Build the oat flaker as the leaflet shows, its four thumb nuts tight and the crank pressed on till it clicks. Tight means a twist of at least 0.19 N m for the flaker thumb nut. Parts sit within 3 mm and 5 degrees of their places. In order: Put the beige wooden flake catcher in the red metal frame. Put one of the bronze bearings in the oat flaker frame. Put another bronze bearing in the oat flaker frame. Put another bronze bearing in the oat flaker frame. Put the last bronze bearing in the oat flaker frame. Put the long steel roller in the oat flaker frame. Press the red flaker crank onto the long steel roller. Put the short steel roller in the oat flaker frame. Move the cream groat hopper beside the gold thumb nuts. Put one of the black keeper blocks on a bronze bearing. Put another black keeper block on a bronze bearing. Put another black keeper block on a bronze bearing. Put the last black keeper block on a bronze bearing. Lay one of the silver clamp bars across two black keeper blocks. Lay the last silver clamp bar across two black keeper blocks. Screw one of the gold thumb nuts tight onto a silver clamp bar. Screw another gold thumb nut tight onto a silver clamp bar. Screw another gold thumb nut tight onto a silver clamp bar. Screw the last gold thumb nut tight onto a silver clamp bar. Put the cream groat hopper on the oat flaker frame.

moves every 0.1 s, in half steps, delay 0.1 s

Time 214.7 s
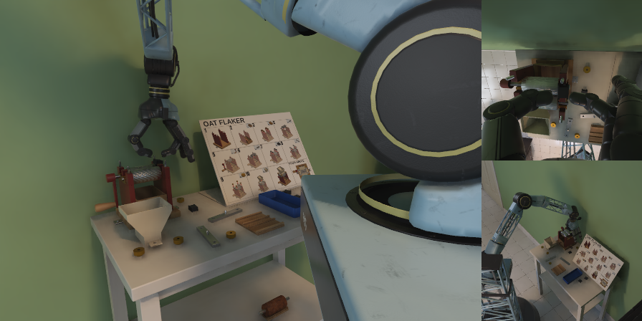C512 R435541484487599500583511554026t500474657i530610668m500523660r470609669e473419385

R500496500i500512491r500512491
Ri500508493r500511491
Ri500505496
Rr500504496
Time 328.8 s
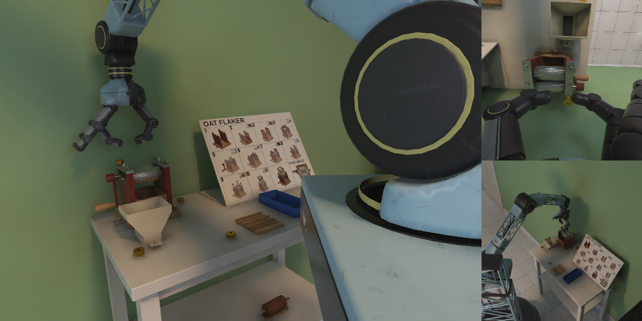C512 R427529462501600498412501453032t500471657i530625657m500527660r470624657e499403389

R598516438492558498500
R597524444492558498500
R592530447492558498500
R589538451490558499500
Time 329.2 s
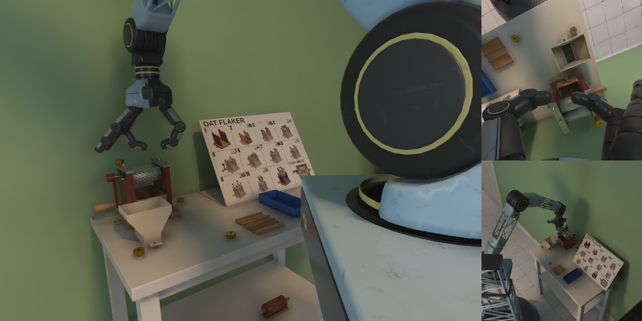C512 R450533447500600492400500501032t500471657i530625657m500527660r470624657e508394380

R587546454490558499500
R586554460491558501500
R585562463492558502500
R584572465493556504500
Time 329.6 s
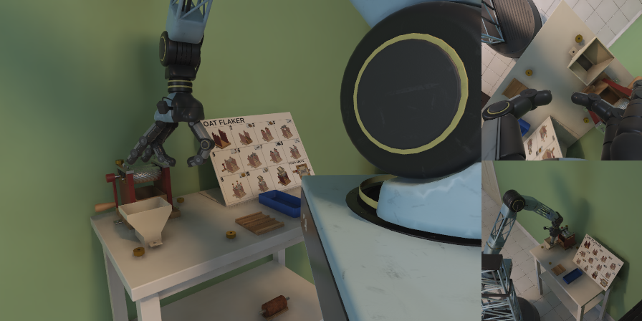C512 R469545437494599487410500544032t500471657i530625657m500527660r470624657e513392378

R582582469493554504500
R574588476495550503500
R567588483497544502500
R553580487497534502500
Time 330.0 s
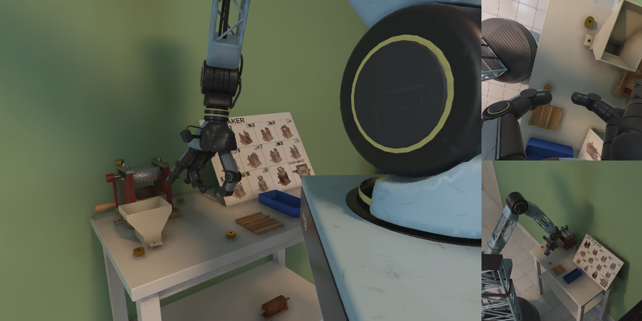C512 R484562432487598487431500572032t500471657i530625657m500527660r470624657e518396387

R534562494499522503500
R518542499501512502500
R509520499
R504508500
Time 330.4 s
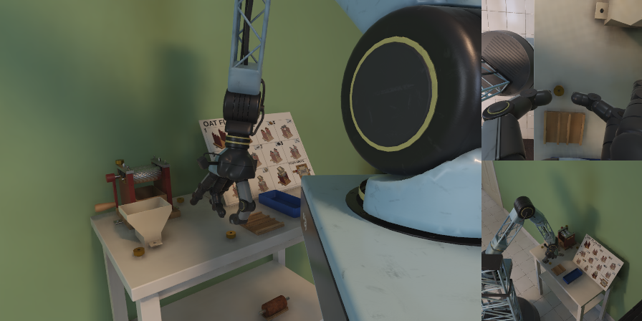C512 R490574431483598488443500582032t500471657i530625657m500526660r470624657e520400395

R500502500500500500500
R500500500
hold
hold
hold
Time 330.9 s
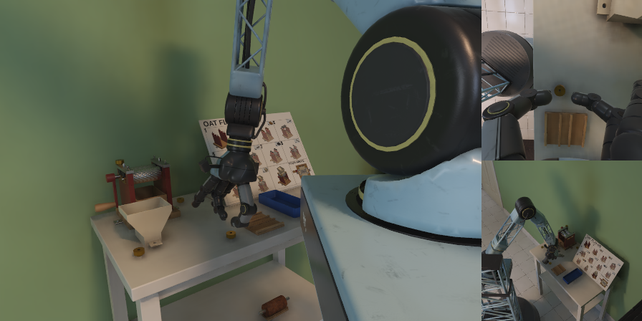C512 R491574431483598488443500582032t500471657i530625657m500527660r470624657e520401396

R501516497
R502530496
R501534497
R502530499
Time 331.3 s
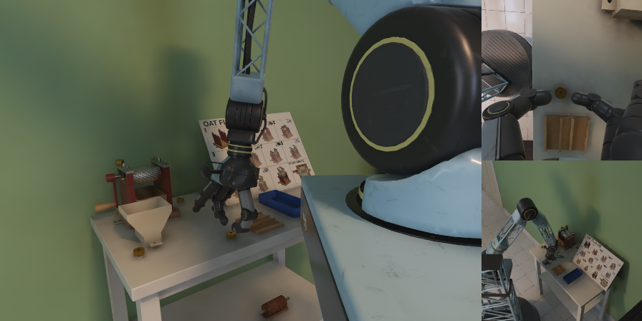C512 R491580430483598488443500582032t500471657i530625657m500527660r470624657e520404400

R502524499
R500520500t500502500m500499500
R500512500t500505500m500496500
hold
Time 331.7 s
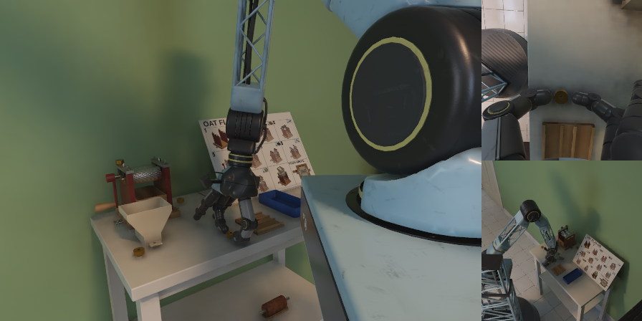C512 R491584430483598489443500582027t500474657i530625657m500525660r470625657e520407403

Rm500496500
Rt500503500m500496500
Rm500496500
Rt500498500m500499500
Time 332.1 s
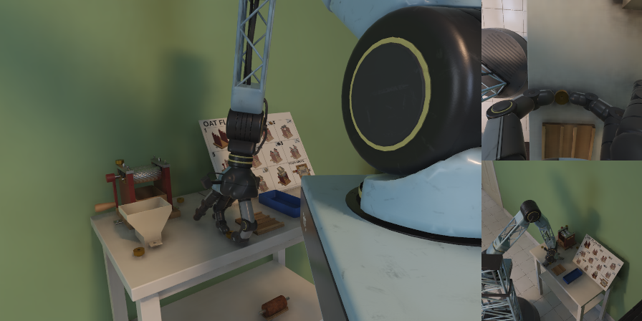C512 R491584430483598489443499582022t500476658i530625657m500522660r470625657e521407403

Rt500500499i500498502m500497498r500497502
Rt500502498i500493506m500494497r500493506
Rt500504498m500493497r500493506
Ri500492506r500493506
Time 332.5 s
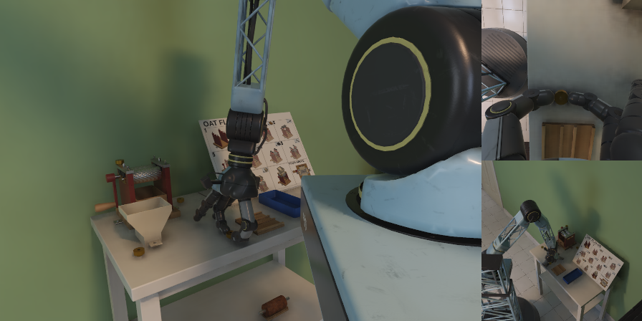C512 R491584430483598489443499582021t500476657i530620661m500520659r470623658e521407403

Rt500506498i500492506m500493497r500492506
Ri500492506m500493498
R500500500i500492505r500492506
R499484498i500492505
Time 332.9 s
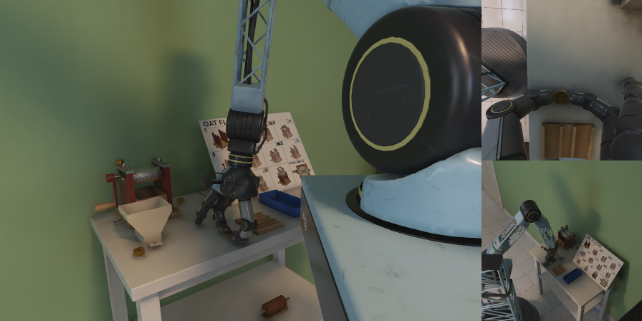C512 R491583430483598489443499582019t500477657i530609669m500519660r470620660e521407403

R498464501497502499500i500492505m500492497r500492506
R488440512497508499500t500506498i500492505r500492506
R475426524497518499500i500492505r500492505
R452420545499530498500i500494503r500492505
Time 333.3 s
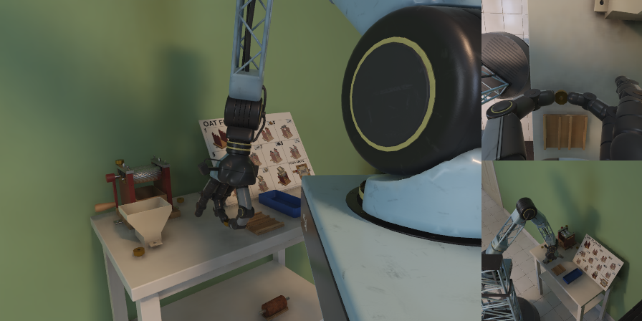C512 R488572433482598490449500586019t500477657i530601674m500519660r470611667e519400394

R435422563500540500500r500492505
R424428572500550500500r500492505
R422434575500556500500i500498501r500492504
R420438576500558500500i500498501r500492504
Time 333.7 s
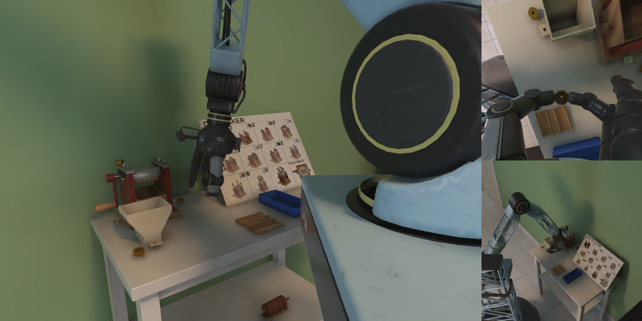C512 R471554450480598497488500599019t500477658i530597676m500520660r470600673e510396384

R420442576500558500500r500493503
R418444577500560500500
R417446578500560500500
R415452579501558502500
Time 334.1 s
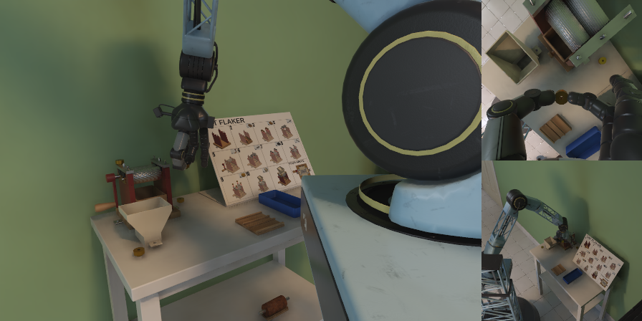C512 R455543466481598504528501596019t500477658i530596676m500520660r470595676e496399380

R414456582503554501500
R418464580502546499500
R422478573503536501500
R446504554503524501500
